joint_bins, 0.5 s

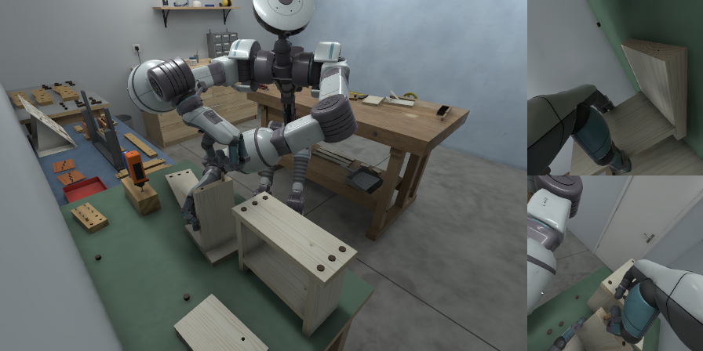R joints 113 29 -68 83 99 -73 -25, 804 11 282, 0 2 -100, 23 97 2, 7, tips 24 39 133, 26 77 136, 8 54 93. L joints 115 10 -117 97 1 -102 28, 814 -31 124, 62 79 -4, -79 62 1, 106, tips 21 1 154, 29 -126 155, 5 -125 155. Torso joints 421. Base. Camera 1363 277 646, -81 -24 -53, -28 96 0

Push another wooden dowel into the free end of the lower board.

127 128 128 128 128 128 128 14 128 128 128 128 128 128 128 128 128 128 128 128 128 128 128 128 196 128 128 128 128 128 128 128 128 128 128 128 128 128
